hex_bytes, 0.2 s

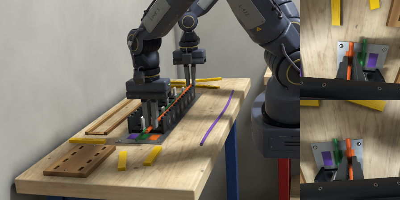R 117 373 1642, 0 100 0, 95 0 -30, 9. L -27 373 1196, 0 100 0, -95 0 31, 9. Base. Camera 421, -2 25 97, 100 8 0

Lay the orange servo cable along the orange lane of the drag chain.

7F67FB8D7800800800FEF7FA8008DA800800800FFF800800800
